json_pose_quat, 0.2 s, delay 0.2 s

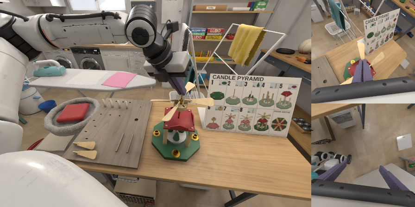R 222 -458 133, 0 0 -100, 1 -100 0, 128. L 508 150 276, 52 -26 -81, -9 -96 26, 3. Base. Head 31 39. Camera 143 45 511, 66 40 -63, 52 -85 0
{"right": {"position": [0.222, -0.458, 0.133], "rotation": [0.002, -1.000, -0.005, 0.000], "gripper": 0.128}, "left": {"position": [0.508, 0.150, 0.276], "rotation": [0.137, 0.952, -0.006, 0.274], "gripper": 0.003}, "base": [0.000, 0.000, 0.000], "head": [0.547, 0.680]}

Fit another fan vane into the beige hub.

{"left": {"position": [0.508, 0.144, 0.275], "rotation": [0.067, 0.957, -0.024, 0.281], "gripper": 0.000}, "head": [0.545, 0.680]}
